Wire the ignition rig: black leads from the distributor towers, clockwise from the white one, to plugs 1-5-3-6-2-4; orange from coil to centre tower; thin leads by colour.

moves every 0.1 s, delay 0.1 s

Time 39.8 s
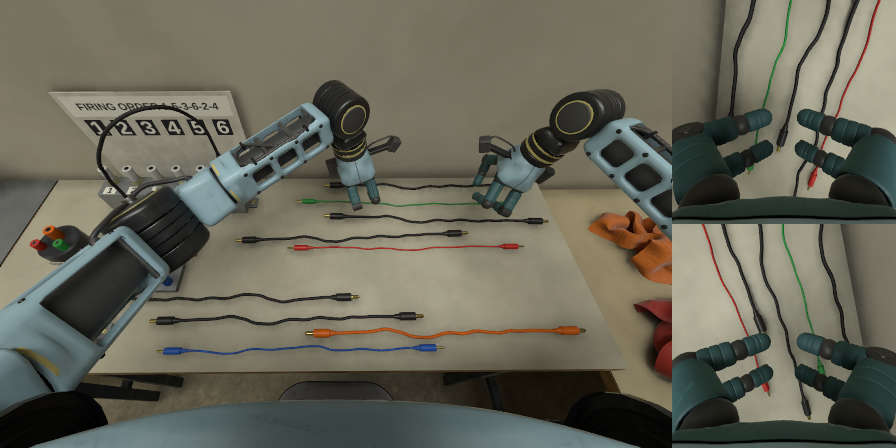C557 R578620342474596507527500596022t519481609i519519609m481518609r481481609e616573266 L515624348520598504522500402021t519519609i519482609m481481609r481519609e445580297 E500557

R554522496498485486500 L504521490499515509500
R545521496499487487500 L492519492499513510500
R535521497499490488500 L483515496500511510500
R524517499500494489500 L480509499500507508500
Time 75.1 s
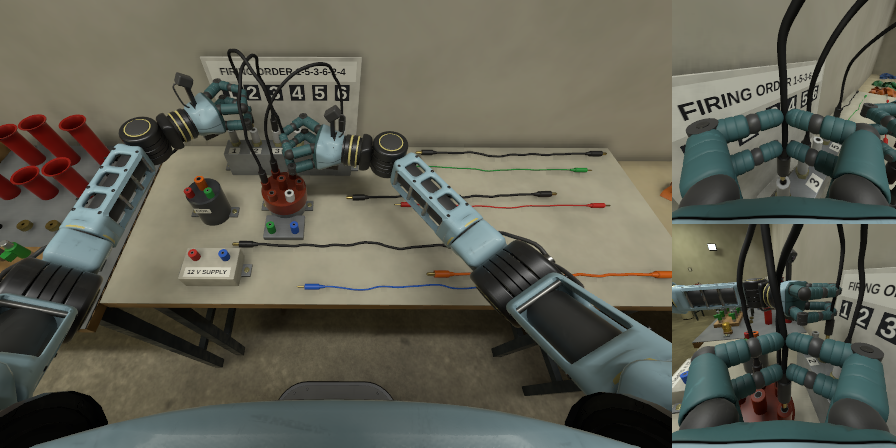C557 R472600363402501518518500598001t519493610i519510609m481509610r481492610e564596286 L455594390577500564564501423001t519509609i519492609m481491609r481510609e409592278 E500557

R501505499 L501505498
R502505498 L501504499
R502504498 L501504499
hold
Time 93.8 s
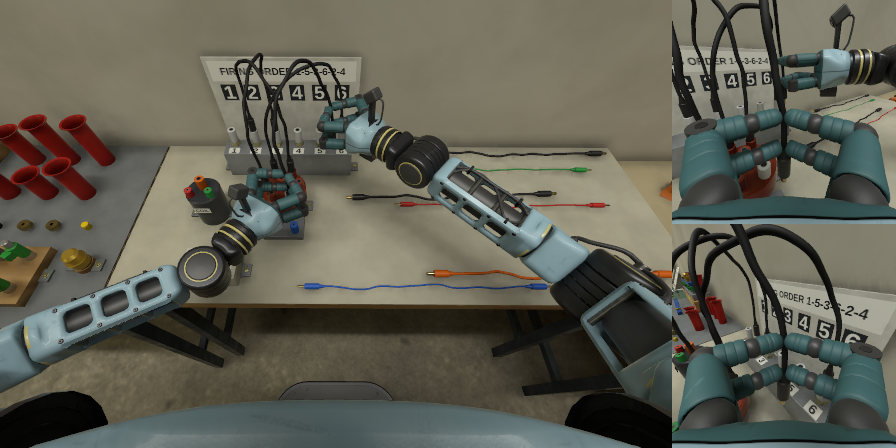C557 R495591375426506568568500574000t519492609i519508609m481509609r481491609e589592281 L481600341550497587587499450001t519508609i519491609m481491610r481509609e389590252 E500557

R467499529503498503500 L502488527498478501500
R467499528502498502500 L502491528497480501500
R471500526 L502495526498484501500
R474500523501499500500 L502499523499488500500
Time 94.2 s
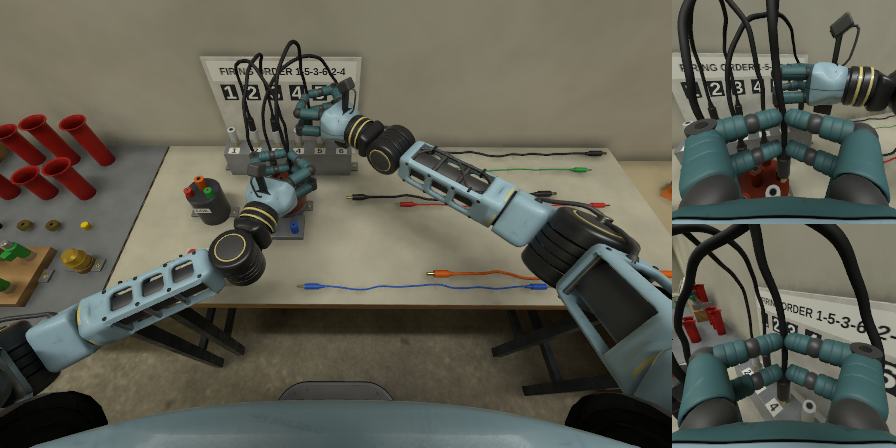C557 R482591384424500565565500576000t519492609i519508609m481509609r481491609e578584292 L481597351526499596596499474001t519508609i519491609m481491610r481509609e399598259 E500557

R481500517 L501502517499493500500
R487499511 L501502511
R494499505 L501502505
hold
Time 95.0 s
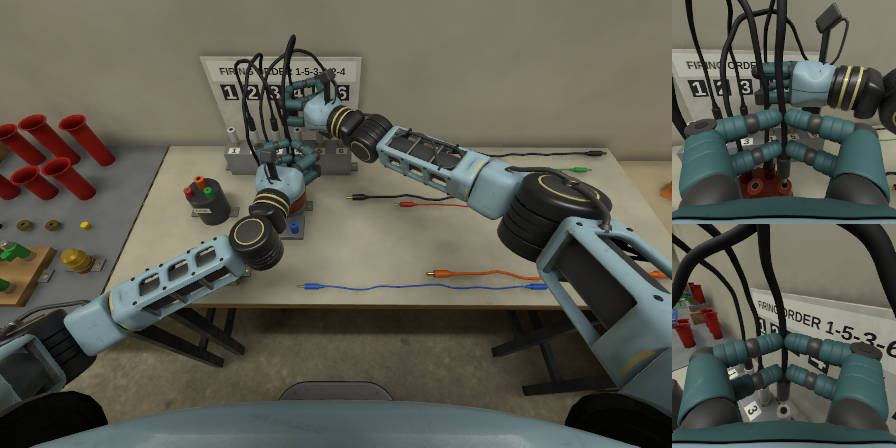C557 R476592391424500565565500576000t519492609i519508609m481509609r481491609e567575299 L481598357518500598598499482001t519508609i519491609m481491610r481509609e406601263 E500557

hold
R502499498 L501499499
hold
hold
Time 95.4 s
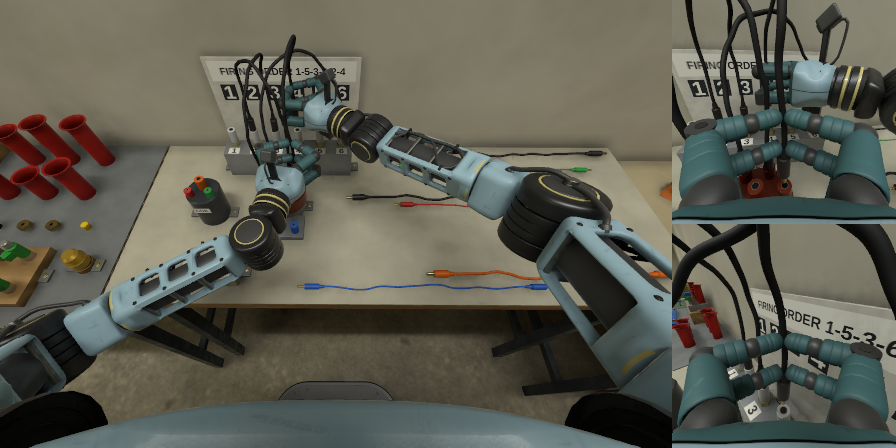C557 R476592391424500565565500576000t519492609i519508609m481509609r481491609e567575299 L481598357518500598598499482001t519508609i519491609m481491610r481509609e406601263 E500557

hold
R500499498
hold
R500501498 L501501500
R500504498 L502505501500500501500
R501507498 L502507501
R501507498 L501508501
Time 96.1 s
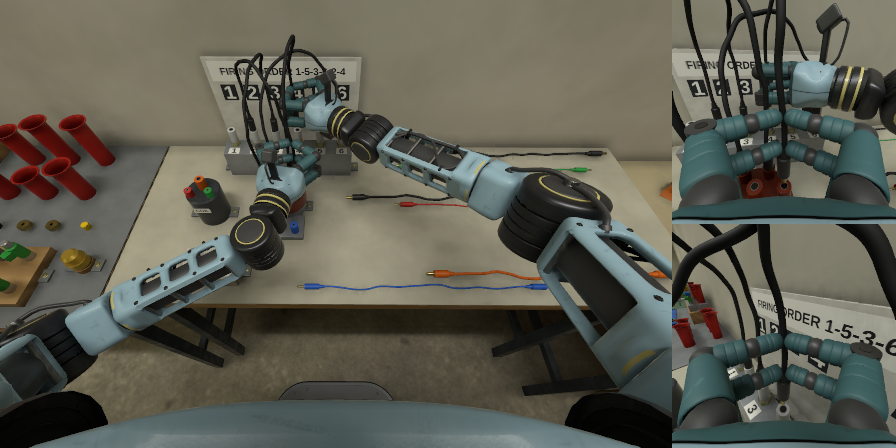C557 R476592391424500565565500576000t519492609i519508609m481509609r481491609e567575299 L481598358518500598598499482001t519508609i519491609m481491610r481509609e406601263 E500557

R501507498 L501507500
R500505498 L501506499
R500505498 L501505498
R500504498 L500505498
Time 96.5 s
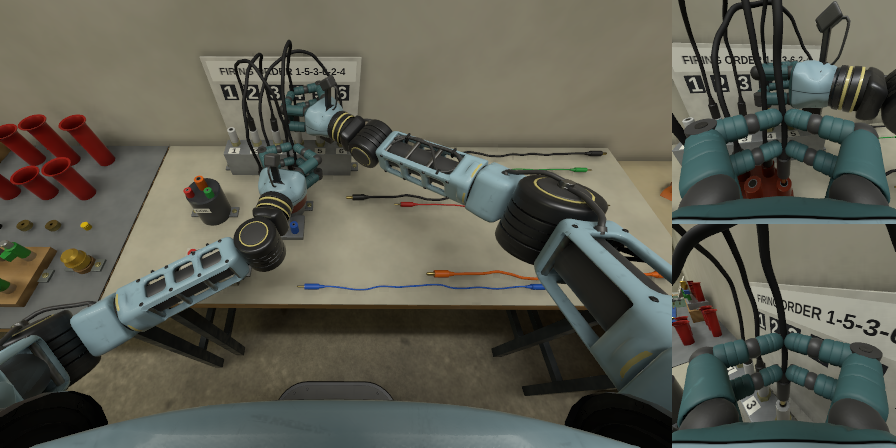C557 R476595391424500565565500576000t519492609i519508609m481509609r481491609e567576298 L482601358518500598598500482001t519508609i519491609m481491610r481509609e407602263 E500557

R500504498
Rt500508494i500488491m500488491r500512491 L500502499
Rt500505496i500492494m500492494r500508494
Rt500506496i500491494m500491494r500509494
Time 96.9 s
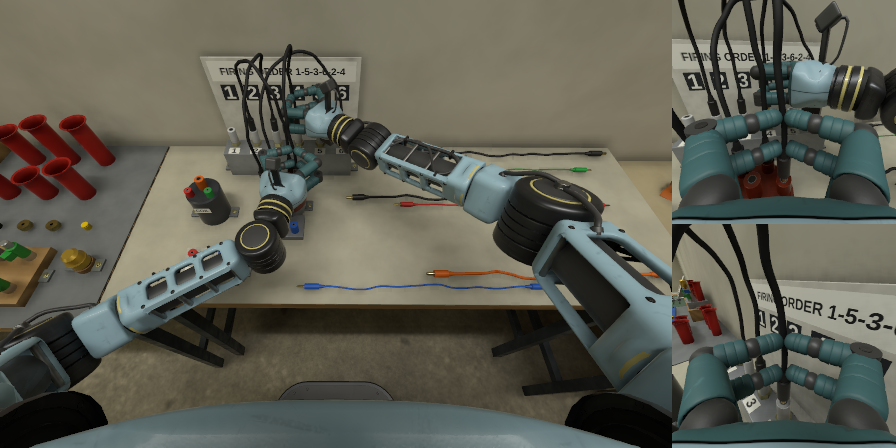C557 R476596391424500565565499576000t519492609i519508609m481509609r481491609e566576299 L482602358518500598598500482001t519508609i519491609m481491610r481509609e407602263 E500557

Rt500507495i500490492m500490492r500510492
Rt500508494i500488491m500488491r500512491
R500502499t500509493i500487489m500486489r500514489 L500503500
R500506499 L500507500
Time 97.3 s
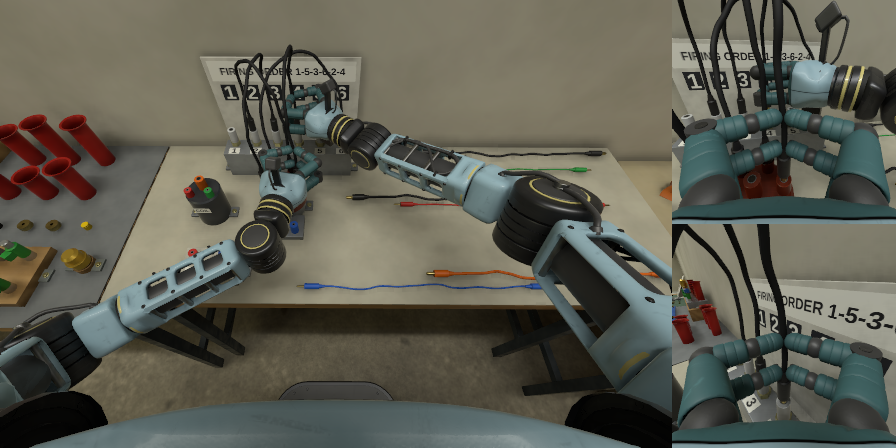C557 R476596391424500565565499576000t519492609i519508609m481509609r481491609e566576299 L482603358518501598598500482001t519508609i519491609m481491610r481509609e407602263 E500557

R500511500r500513489 L500512500
R499515501 L500516501
R499516502 L500516502
R499517502 L499517502
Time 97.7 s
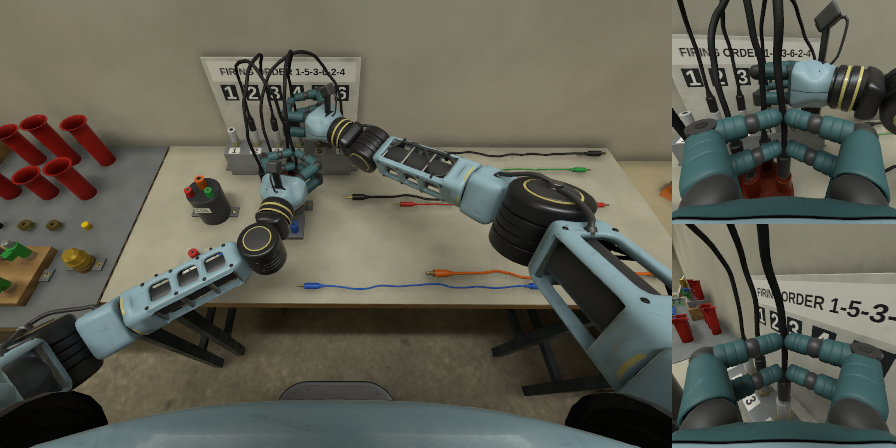C557 R476598391424500565565499576000t519492609i519508609m481509609r481491609e564576299 L482605359518500598598500482001t519508609i519491609m481491610r481509609e408603263 E500557

R500515503 L499517503
R500515503
hold
hold
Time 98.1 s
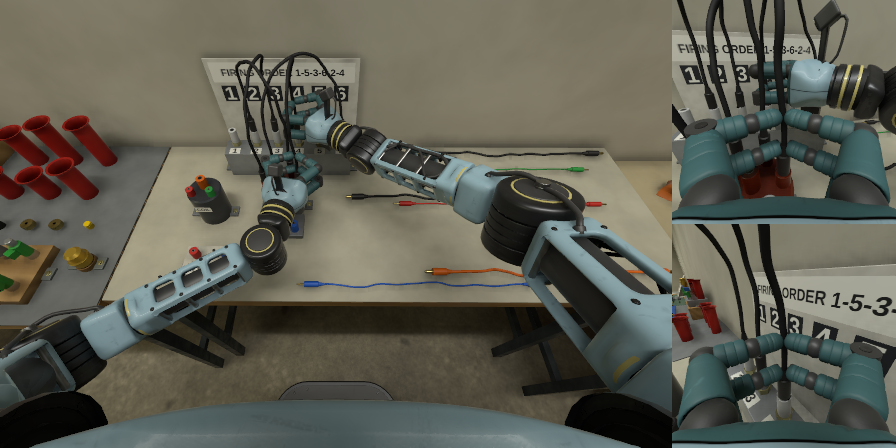C557 R475600393424499565565499576000t519492609i519508609m481509609r481491609e561576301 L481607361518500598598500482001t519508609i519491609m481491610r481509609e408604265 E500557

R499510502 L499508503500500500500
R500506501 L499504502
R500502500499500501500 L500501501
R500499499 L500498500
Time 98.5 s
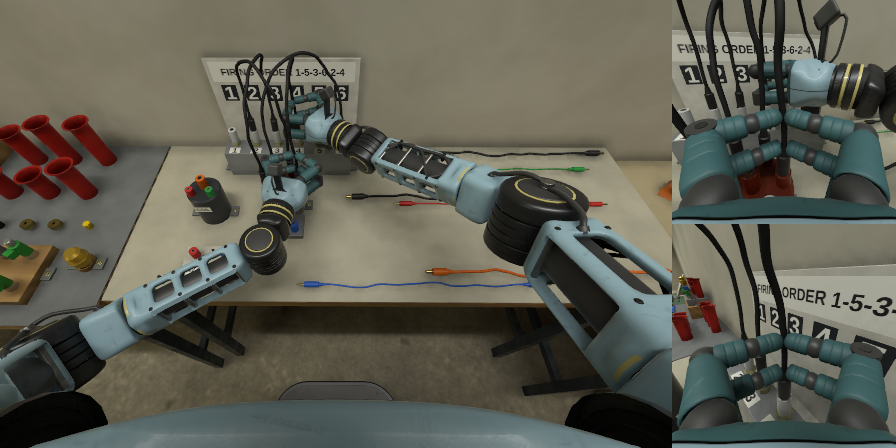C557 R475599392424500565565499576000t519492609i519508609m481509609r481491609e562576301 L481606360518500598598500482001t519508609i519491609m481491610r481509609e408604264 E500557

R500498498 L500497499
R500497498 L500496499
R500497498501500501500
hold
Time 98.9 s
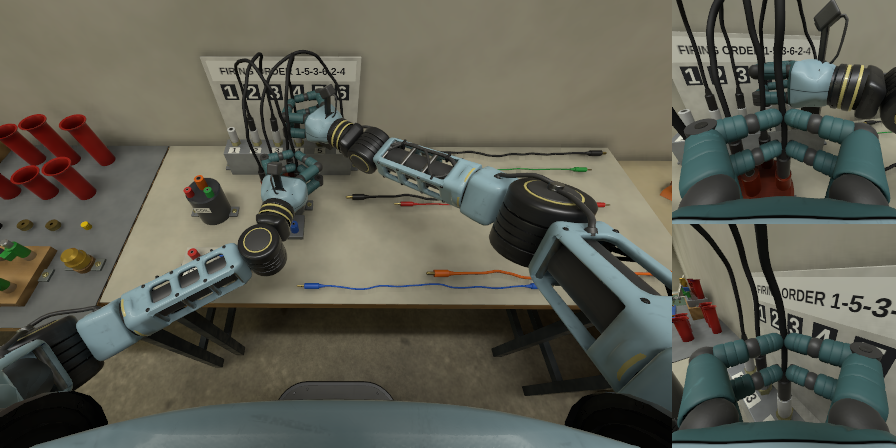C557 R476599391424500565565500576000t519492609i519508609m481509609r481491609e565577298 L482605358518500598598500482001t519508609i519491609m481491610r481509609e408603262 E500557

Rt500508494i500488491m500488491r500512491
Rt500507495i500490492m500490492r500510492
Rt500508494i500489491m500489491r500511491
Ri500488491m500488491r500512491
Rt500504496i500493494m500493494r500507494 Lt500495495i500509492m500509492r500491492
Rt500496499i500502498m500502498r500498498 Lt500504498i500499497m500499497r500501497
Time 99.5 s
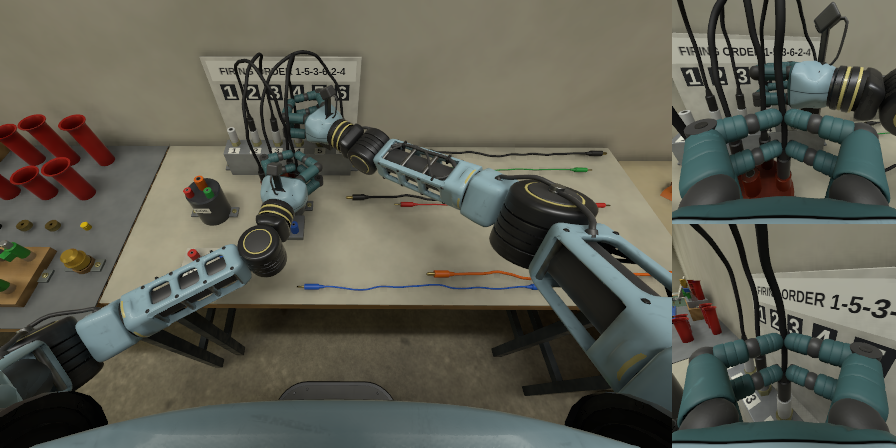C557 R476599390424499565565500576000t519492609i519508609m481509609r481491609e565577298 L482605358518500598598500482001t519508609i519491609m481491610r481509609e408603261 E500557

Rt500490500i500509500m500508500r500491500 Lt500510500i500492500m500491499r500509500
Rt500490501i500511501m500509501r500490501 Lt500511501i500490501m500490500r500510500
Rm500508501 L501499498i500490502m500490501r500509501
Ri500504501m500504501 Lt500503501i500495501m500496501r500504501
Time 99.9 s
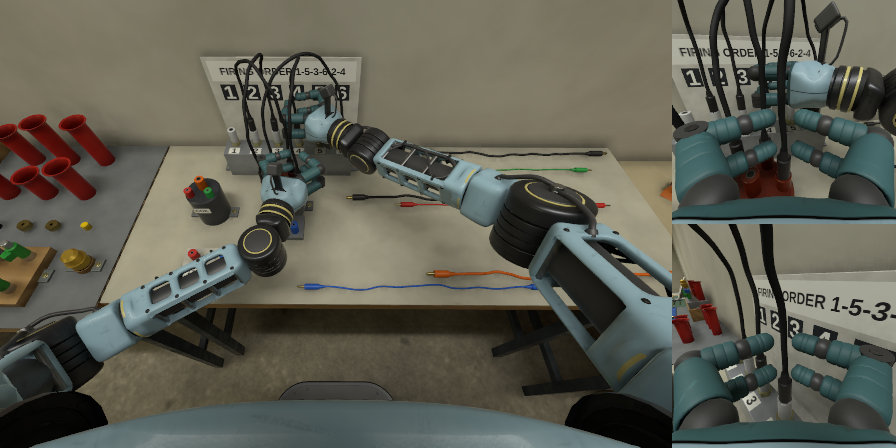C557 R476598390424499565565500576017t519483609i519516609m481516609r481484609e565577298 L482605358518500598598500482017t519518609i519484609m481484609r481517609e408603261 E500557

Rr500499500 Li500499500m500499500r500501500
R502500498 L500500499
R505500494 L499499494
R510500489500501500500 L498499487501501500500e493497497
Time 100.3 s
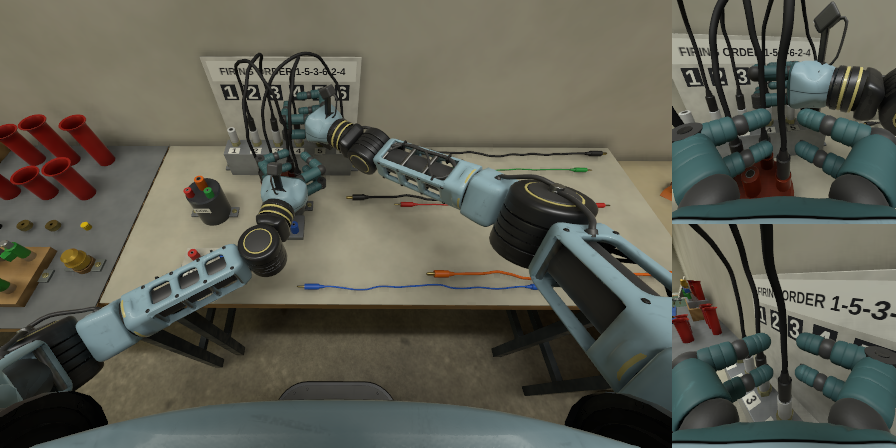C557 R476598390424499565565500576021t519481609i519519609m481519609r481481609e565577298 L482605358518500598598500482022t519519609i519481609m481481609r481519609e408603261 E500557

R516500479499505500500 L497500478501504500500
R521498469499508500500 L496500471501507500500
R527496464500511499500e496585430 L495501470501511500500
R534496465500515498500e473581418 L494501472502514500500
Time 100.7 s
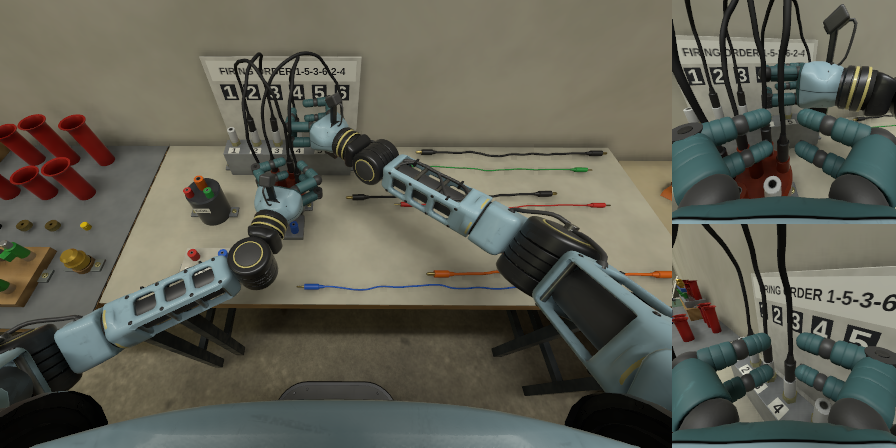C557 R480598383428501569569501572021t519481609i519519609m481519609r481481609e571588291 L480605350523499597597500477022t519519610i519481609m481481609r481519609e403601258 E500557

R537500467499520498500e456564416 L494502476502516499500
R538503468497523498500e447546418 L495503478501518499500
R537505467496524497500e447530424 L497504480500520500500
R536506465494522497500e454517431 L500504481499522501500
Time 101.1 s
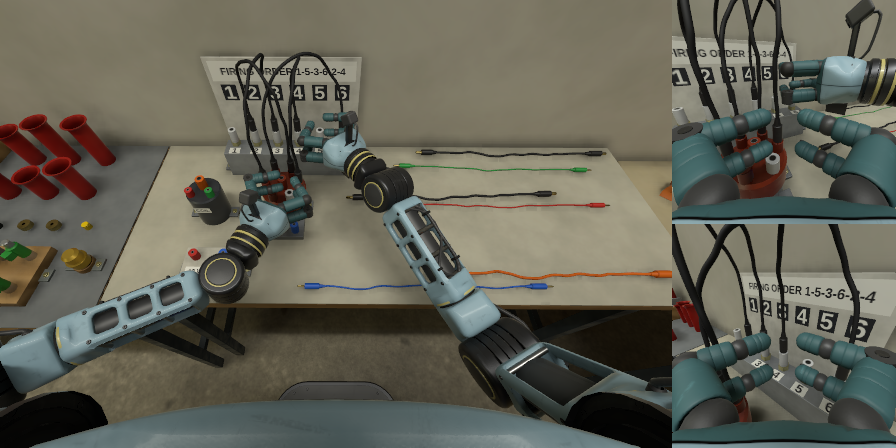C557 R492598372443503582582500557021t519481609i519519609m481519609r481481609e560612264 L479606343541497591591500458022t519519610i519481609m481481609r481519609e394595253 E500557

R534508464492519496500e469509443 L503505482498523502500
R532509464490514496500 L506505483497523503500
R530511466488509495500 L508507485495522505500
R528513468486505494500 L511506486494521506500
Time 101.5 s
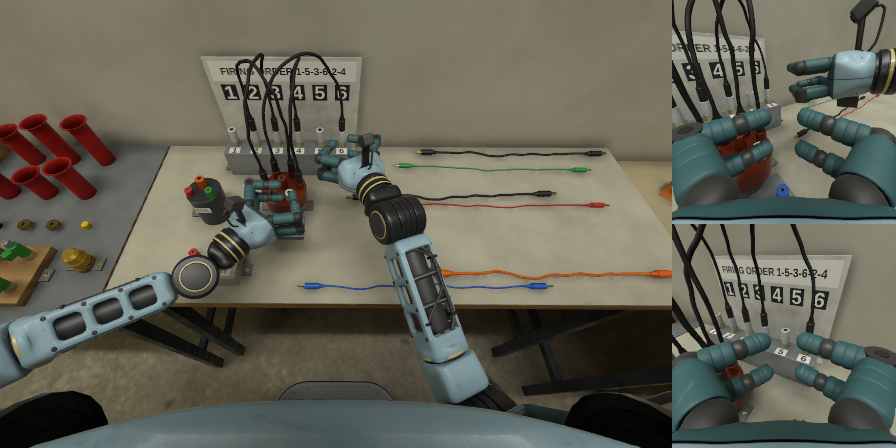C557 R504601360461514591592499539021t519481609i519519609m481519609r481481609e549617243 L481607336564500577577500436022t519519610i519481609m481481609r481519609e387587250 E500557

R526516470484501494500 L514506487493520508500
R527519472482497493500 L518507487492520509500
R529522475481494493500 L521508486491518512500
R532525479481492492500 L523509485491516514500
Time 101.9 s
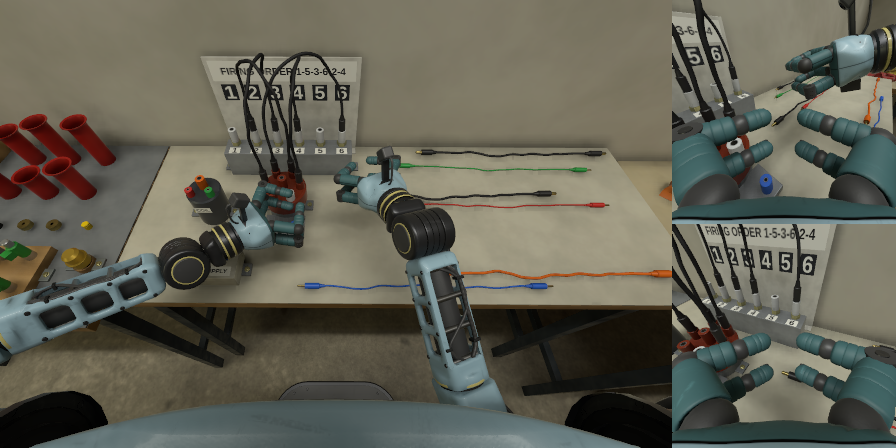C557 R513607350464534587592499539021t519481609i519519609m481519609r481481609e552618235 L486610332580512559559501419022t519519610i519481609m481481609r481519609e384582254 E500557

R535528483482490492500 L527509482490514515500
R537530486482488491500 L530508480490511516500
R540530489483487491500 L531508478491508517500
R542530492484486490500e545493517 L531509479491505518500
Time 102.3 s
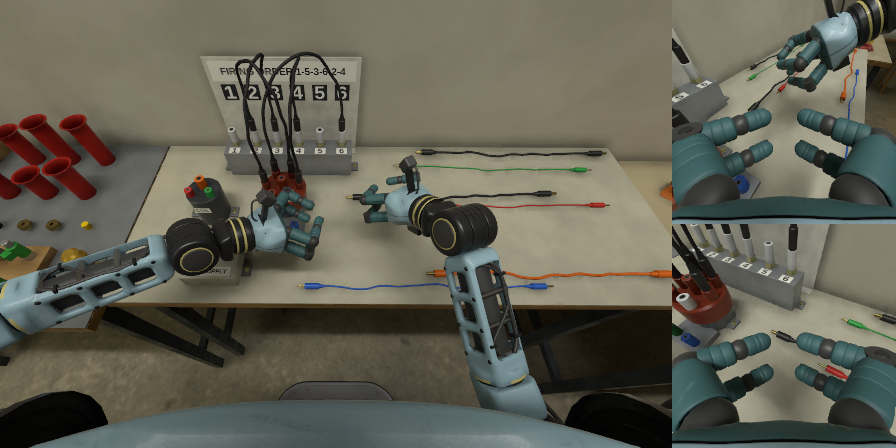C557 R525618344459555573587499549021t519481609i519519609m481519609r481481609e564618236 L495614325584533543545500411022t519519610i519481609m481481609r481519609e386581259 E500557

R545529490485485490500 L530510479491504519500
R548525486486484490500 L529510478492505519500
R551521479487484490500 L527509477492505519500
R553517473488484490500 L525509476492506519500
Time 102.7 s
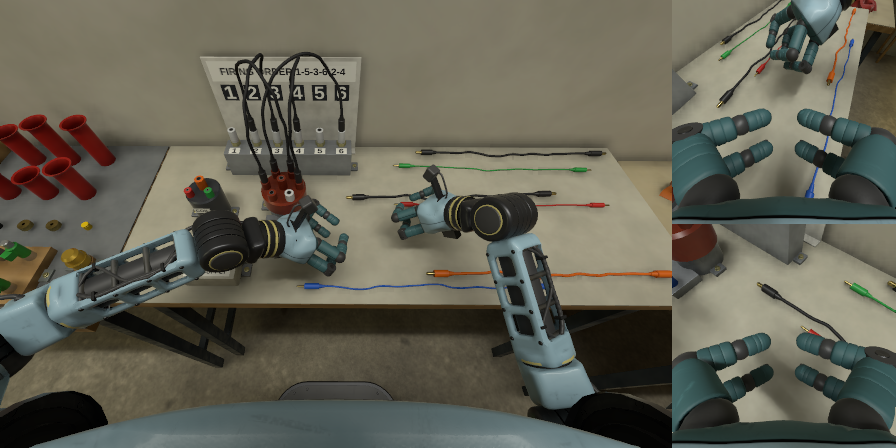C557 R540628340455571554577500564021t519481609i519519609m481519609r481481609e579616240 L504618318577555534540501408022t519519610i519481609m481481609r481519609e394591262 E500557

R553514468489484489500 L524509476493507519500
R553511465490484489500 L522508476493507518500
R553508462491484489500 L520508477494507517500
R552506461492485490500 L519507477494507516500
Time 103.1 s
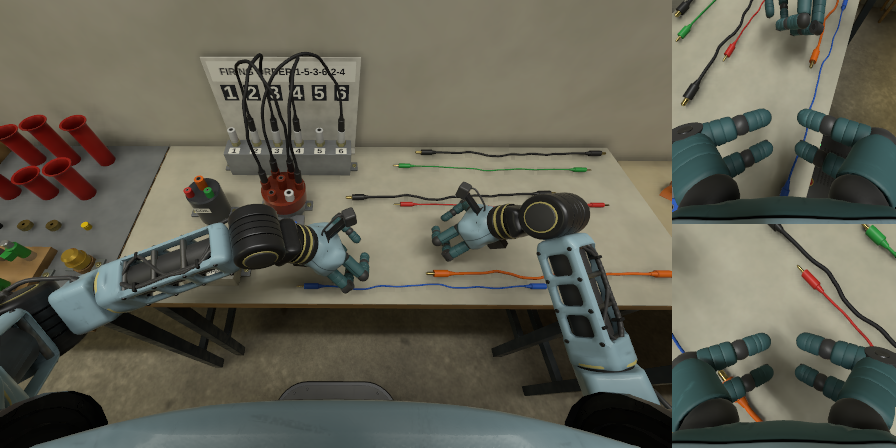C557 R559633329457583536563499578021t519481609i519519609m481519609r481481609e592610237 L512622310565572523533501406022t519519610i519481609m481481609r481519609e404595271 E500557

R551505460493485490500 L517507478495508516500
R550504459493485490500 L516507478496508516500
R550503458493486489500 L515507479496507516500
R550502458494486489500 L514506479497507515500
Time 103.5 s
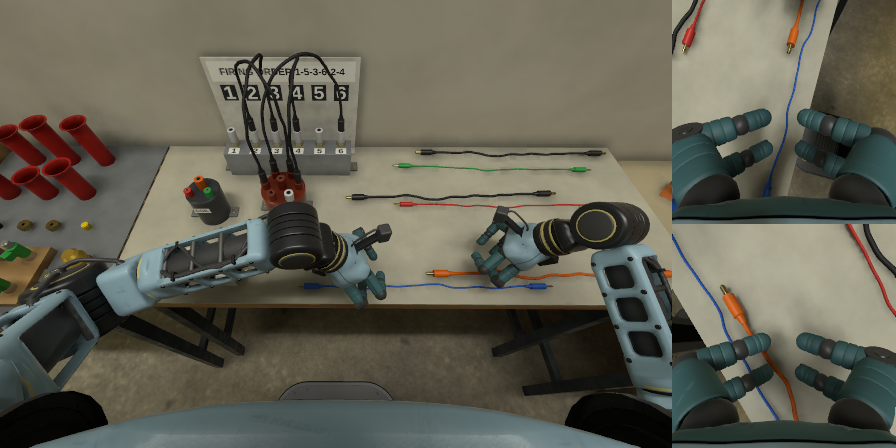C557 R576635315461590522548500588021t519481609i519519609m481519609r481481609e602603229 L518625302552585514524501403022t519519610i519481609m481481609r481519609e415596279 E500557

R549501457495486489500 L514506479497507515500
R549501457495486489500 L514506479497507515500
R550501457495486489500 L514507478497507515500
R550501458496486488500 L514507478498507515500
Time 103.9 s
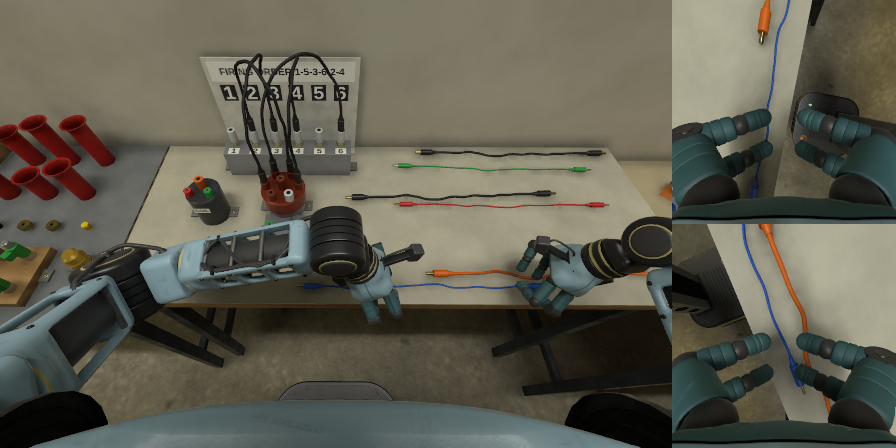C557 R594635301470595511533499594021t519481609i519519609m481519609r481481609e608596220 L523628295536593507516501401022t519519610i519481609m481481609r481519609e427596285 E500557

R551500459496486488500 L515507478498508515500
R551500459497486487500 L516506479498508515500
R551499462497487487500 L516507478499507515500
R549498466498487487500 L517507479499507515500
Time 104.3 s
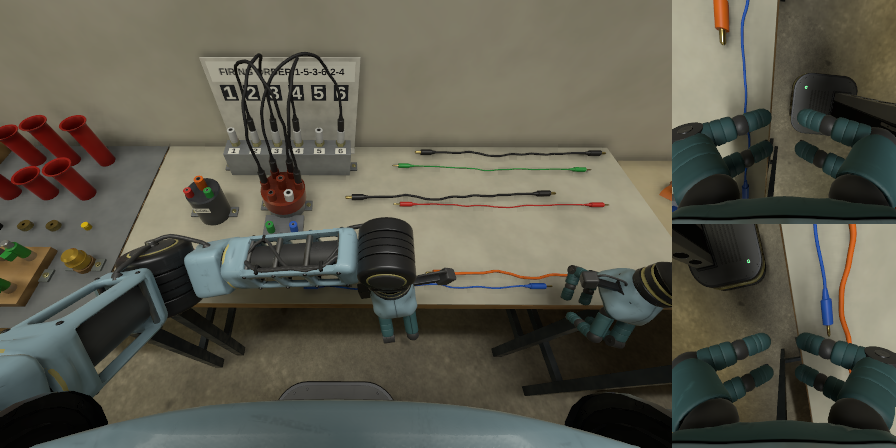C557 R612636287481598504517499599021t519481609i519519609m481519609r481481609e609590211 L528630288519598502507500400022t519519610i519481609m481481609r481519609e441594288 E500557

R542496476498488487500 L519507480500506513500e542491501
R532494488498490488500 L520506484500505511500
R521494497499493490500 L517504488500503508500
R512496500499495493500 L511502492
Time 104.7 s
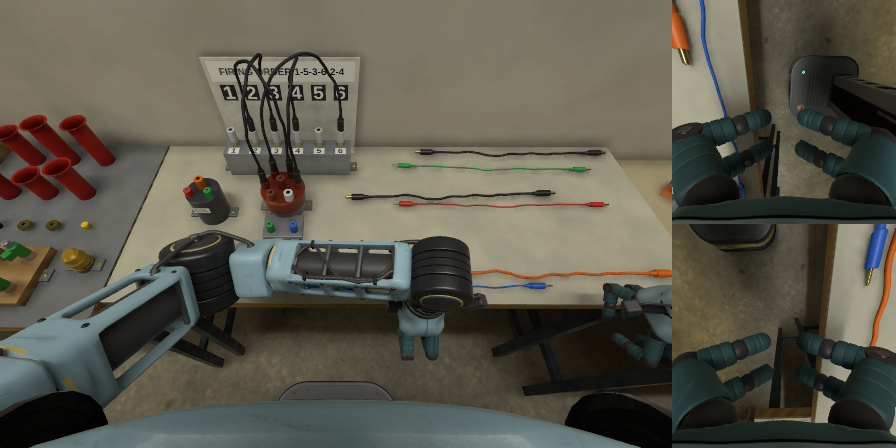C557 R626634280495600500503500600021t519481609i519519609m481519609r481481609e609586206 L534633282503600501500501400022t519519610i519481609m481481609r481519609e455592289 E500557

R506498499 L505501495500500502500
hold
L500500498500500500500
R499500499500500499500
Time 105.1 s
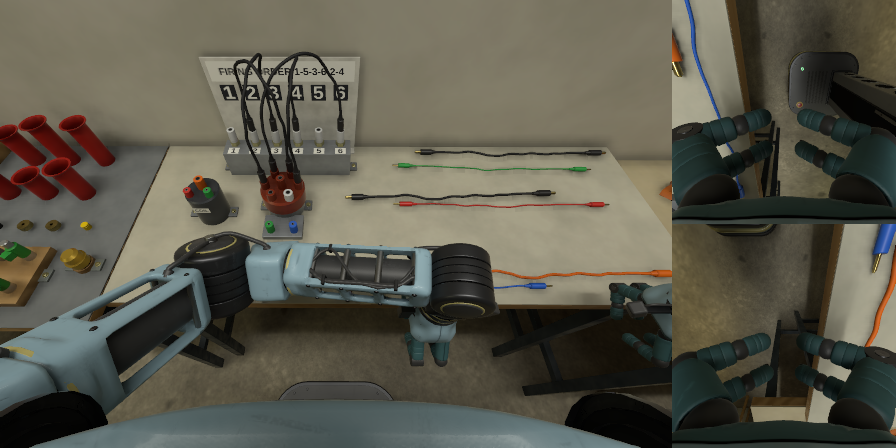C557 R628633280499600500499500600021t519481609i519519609m481519609r481481609e611584206 L536633280500600500500500400022t519519610i519481609m481481609r481519609e461591288 E500557

hold
L499499499
R499499499
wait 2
R498499500 L498500499
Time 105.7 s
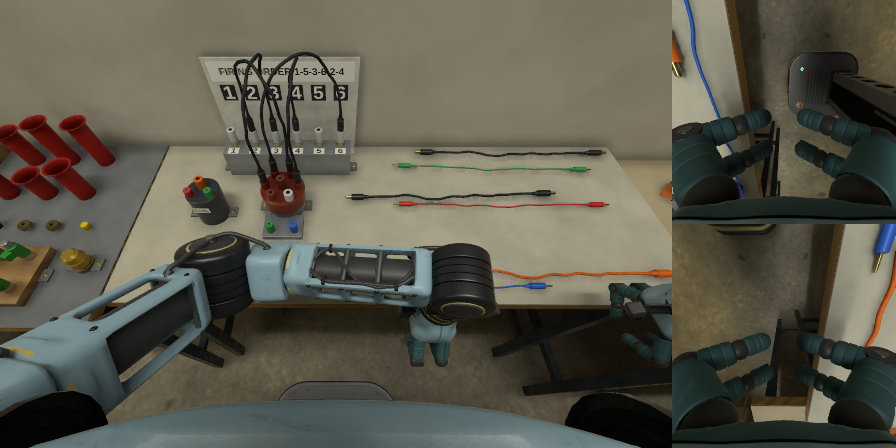C557 R628633280500600500499500600021t519481609i519519609m481519609r481481609e611584206 L536633280500600500499500400022t519519610i519481609m481481609r481519609e461591288 E500557

hold
hold
hold
hold
B506494500
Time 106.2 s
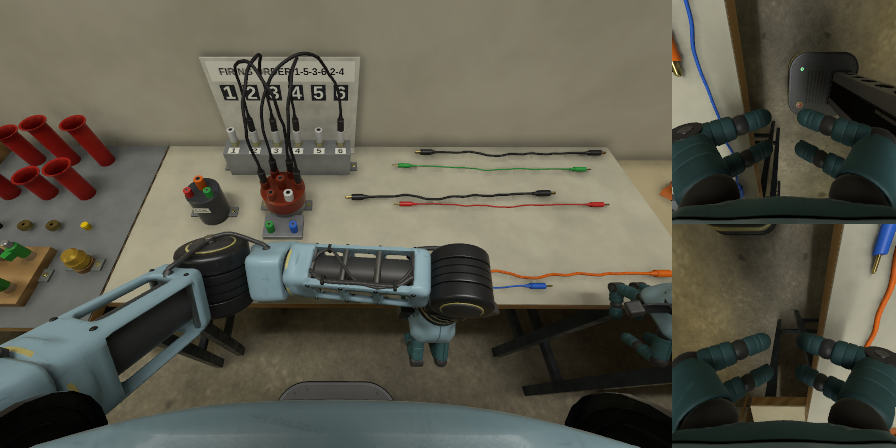C557 R628633280500600500499500600021t519481609i519519609m481519609r481481609e611584206 L536633280500600500499500400022t519519610i519481609m481481609r481519609e461591288 E500557

B516484500
B527473500
B535465499
B540460499
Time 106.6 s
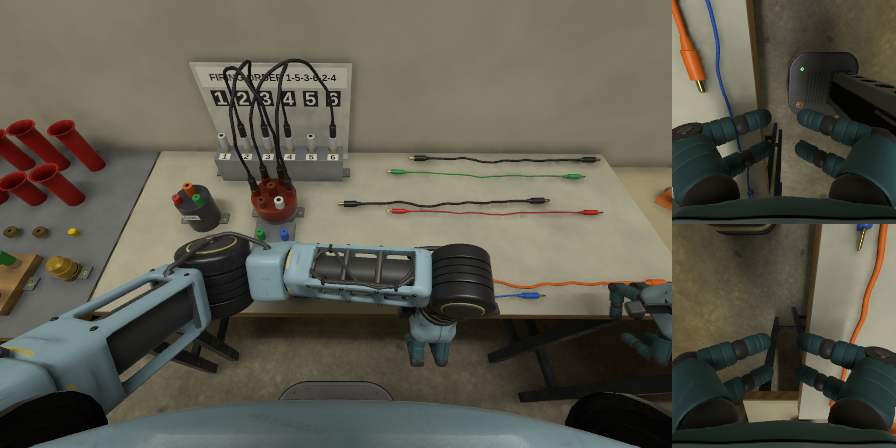C557 R629633281500600500500500600021t519481609i519519609m481519609r481481609e610584206 L537633281501600501499501400022t519519610i519481609m481481609r481519609e460591287 E500557

B542459500
B539461500
B533467500
B524476499
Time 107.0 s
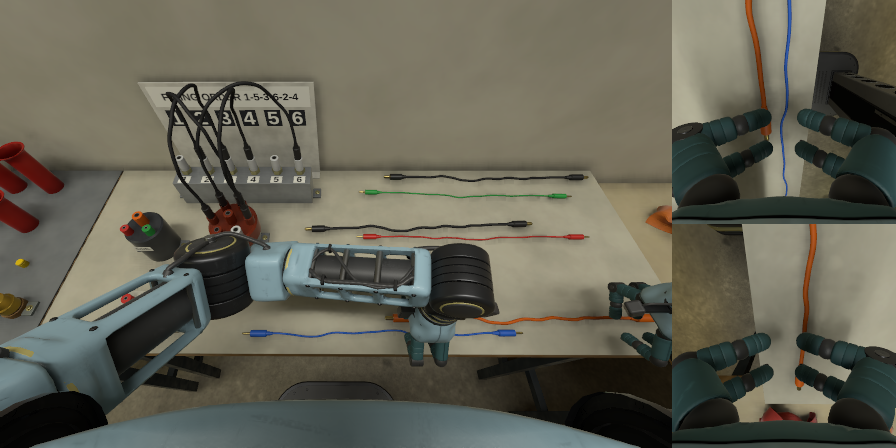C557 R628634280500600499499501600021t519481609i519519609m481519609r481481609e608584203 L536634280500600500500500400022t519519610i519481609m481481609r481519609e458591285 E500557

R497497496 B514487500
hold
hold
hold
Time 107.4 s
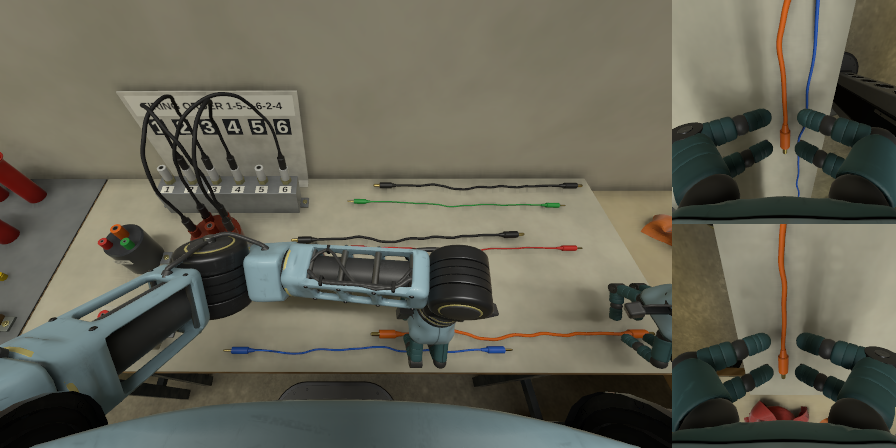C557 R627633279500600499499501600021t519481609i519519609m481519609r481481609e610584205 L535633280500600500499500400022t519519610i519481609m481481609r481519609e459591287 E500557

hold
hold
hold
hold
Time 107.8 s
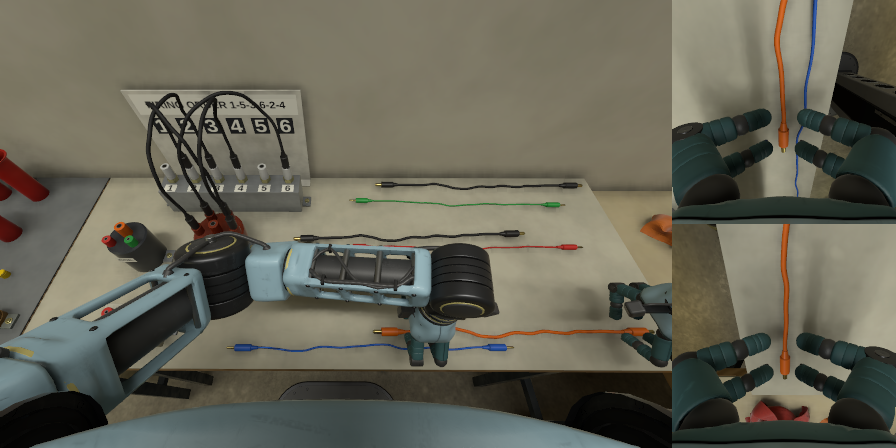C557 R628634280500600499499501600021t519481609i519519609m481519609r481481609e611584206 L536634280500600500500500400022t519519610i519481609m481481609r481519609e460591287 E500557

hold
R500504499t500502500i500499500m500498500r500501500 L498504499t500496500i500504500m500504500r500496500
R502510499501501500500t500503499i500496498m500496498r500504498 L499510500t500497498i500504498m500504498r500496498
R503518500t500504500i500497500m500497500r500503500 L499518501t500497499i500503500m500503500r500497500
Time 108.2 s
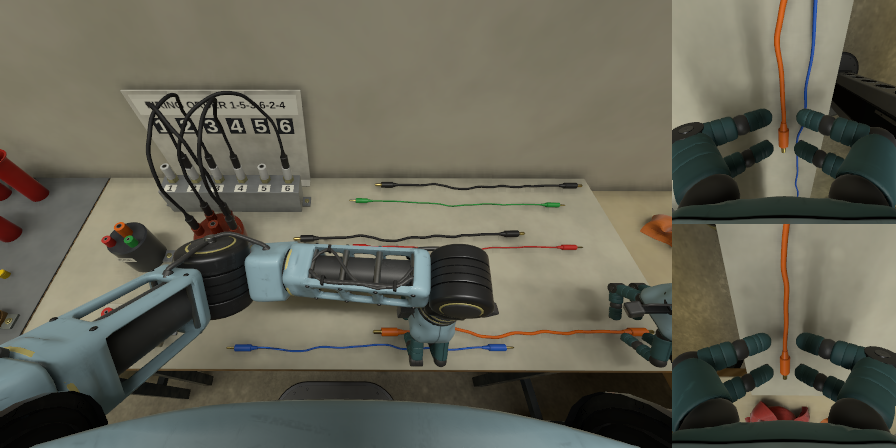C557 R628634280500600500500500600020t519482609i519518609m481518609r481482609e611584206 L536634280500600500499500400018t519517609i519483609m481483609r481517609e461591288 E500557

R503522499t500504498i500494497m500494497r500506497 L499522501t500496498i500505497m500505497r500495497
R501521499500501499500t500500501i500500501m500500501r500500501 L498522500t500500501i500500501m500500501r500500501
R500518499t500500501i500500501m500500501r500500501 L498519500t500497499i500505498m500505498r500495498
R499513499 L499514499t500501501i500498502m500499502r500501502
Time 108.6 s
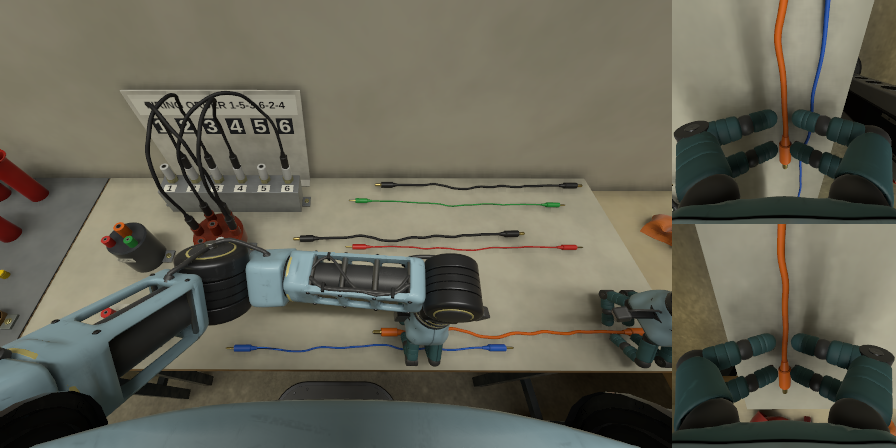C557 R629641280500600500501500600013t519485609i519514608m481514608r481486608e610585206 L536641281500600500499500400012t519514608i519486608m481486608r481514608e460593286 E500557

R499508499 L499509499
R499504499
hold
Lm500499500r500501500
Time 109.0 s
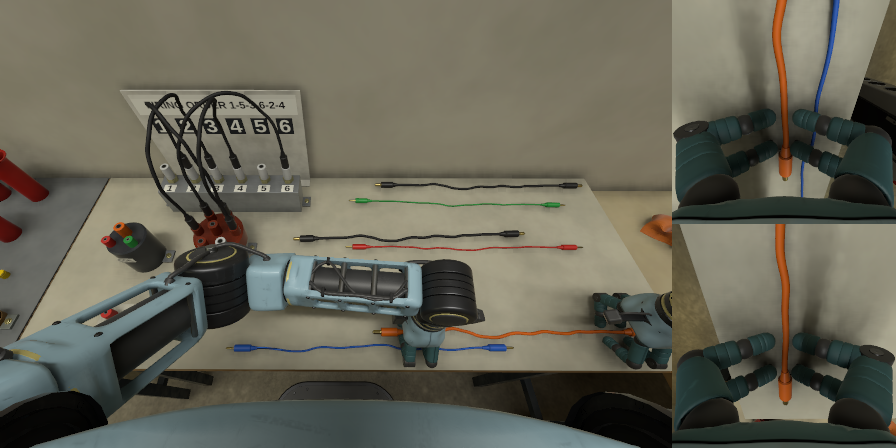C557 R629645280500600500501500600014t519485610i519515609m481515609r481485609e609586206 L536645281500600500500500400014t519515609i519485609m481486609r481514609e459594285 E500557

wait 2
Rt500506500i500495500m500495500r500505500 Lt500495500i500505500m500505500r500495500
R499500499 L499500499
Rt500506500i500495500m500495500r500505500 Lt500495500i500505500m500505500r500495500
Rt500506500i500495500m500495500r500505500 Lt500495500i500505500m500505500r500495500
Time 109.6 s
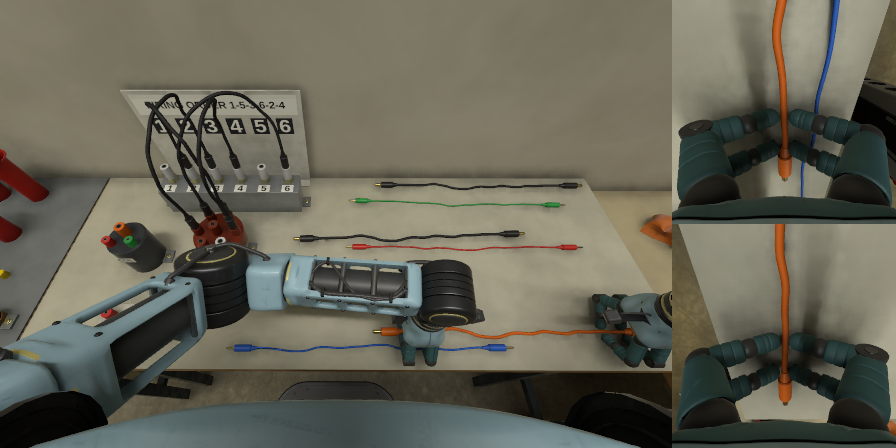C557 R629645280500600500501500600005t519490609i519512609m481511609r481489609e610586206 L536645281500600500499500400006t519511609i519488609m481489609r481511609e459594285 E500557

Rt500505500i500495500m500495500r500505500 Lt500495500i500505500m500505500r500495500
Rt500506500i500494500m500495500r500505500 Lt500495500i500505500m500505500r500495500
Rt500500499i500499499m500498499r500506499 Lt500499499i500502499m500501499r500499499
Rt500505496i500493495m500493495r500507495 Lt500495496i500508495m500507495r500493495
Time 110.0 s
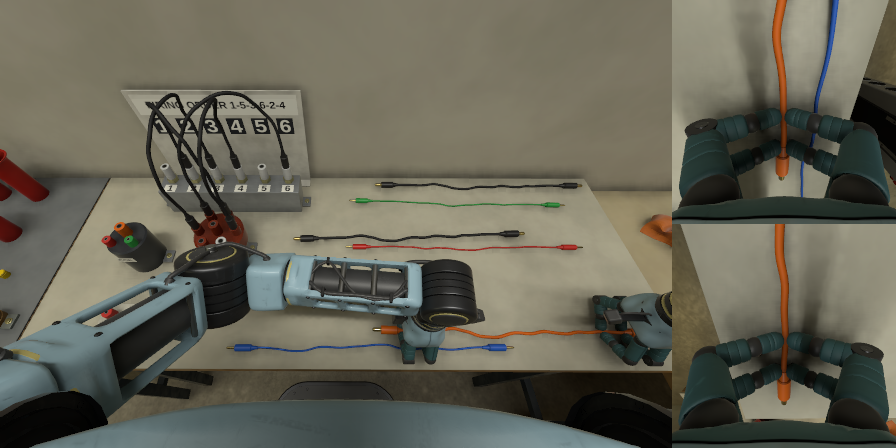C557 R630644280500600500501500600001t519493611i519510611m481510611r481491611e610586206 L536644281500600500499500400002t519508611i519490611m481491611r481509611e460594286 E500557

Rt500509492i500487490m500487490r500512490 Lt500492493i500513490m500513490r500488490
Rt500512491i500484487m500483486r500516486 Lt500489491i500516487m500516487r500484487
hold
Rt500511491m500484487r500515487 Lr500486489
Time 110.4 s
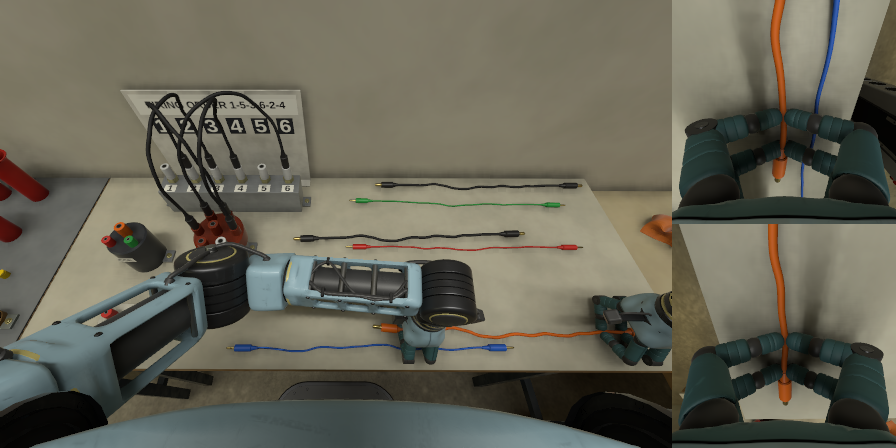C557 R629645280500600500501500600001t519493610i519510610m481509610r481492610e610586206 L536645281500600500500500400001t519508609i519491610m481493609r481507609e459594285 E500557

Lm500513489r500487489
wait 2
R499495499 L500495499
R499489500 L500487500
R497479501500501502500 L500473500500500499500
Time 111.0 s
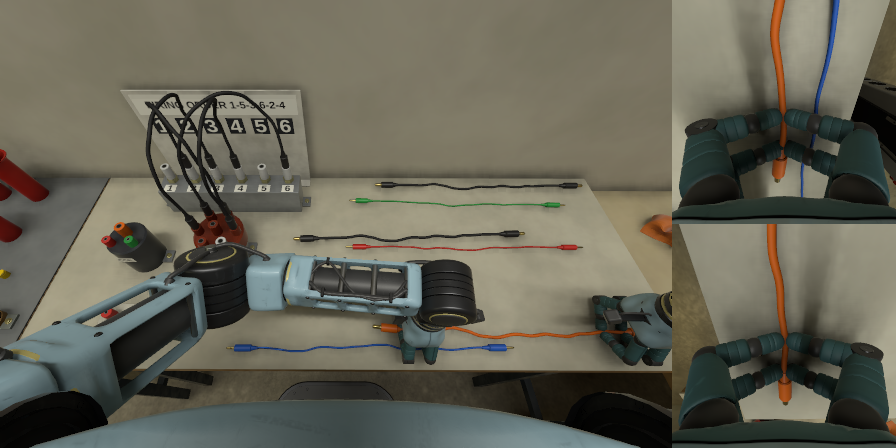C557 R629644280500600500501500600001t519493610i519510610m481509610r481492610e610586206 L536644281500600500500500400001t519507609i519491610m481494609r481507609e459594285 E500557

R493473502500502503500 L501460502500500498500t500492494i500512491m500509492r500490492
R485474506501506506500 L502449505500500495500t500495497i500508495m500506496r500494496e501480516
R475480511501510508500 L502443509500501492500t500494495i500510493m500507494r500492494e497468524
R461488518501515509500 L499446513500501489500t500493495i500511492m500509493r500491493e487465527
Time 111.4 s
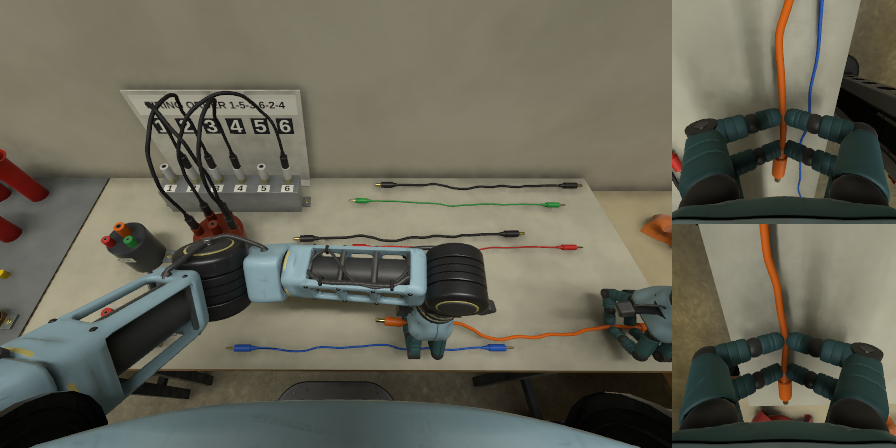C557 R627637281497600500504500600000t519493610i519510610m481509610r481492610e610586207 L537633282503600500499500400001t519508610i519491610m481493609r481507609e460591288 E500557

R449492524501518508500 L496453516500502488500t500492494i500513491m500510492r500489492e480474521
R442494526501519506500 L492461518499502486500t500491493i500514489m500511490r500488490e475485514
R439494527501519505500 L491465519499502486500t500490492i500515488m500513489r500487489e473494508
R439495527502519505500 L489468519499502486500
